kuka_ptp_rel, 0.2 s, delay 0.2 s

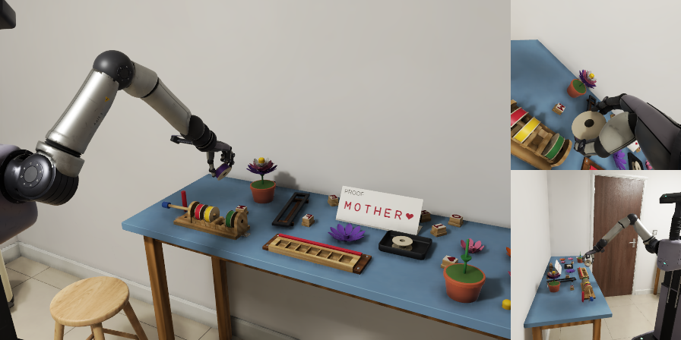R joints 146 16 -15 100 -117 -1 114, 572 -331 217, 13 -1 -99, 94 -33 12, 50, tips 13 8 105, 20 71 105, 5 71 105, -9 36 47. Torso joints 792. Base. Camera -696 -956 740, 87 35 -35, 36 -93 -5

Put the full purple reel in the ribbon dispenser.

PTP_REL {A1 -5.26, A2 -6.73, A3 -0.63, A4 -1.13, A5 -0.23, A6 -3.83, A7 1.75}
GRIP(35.4)
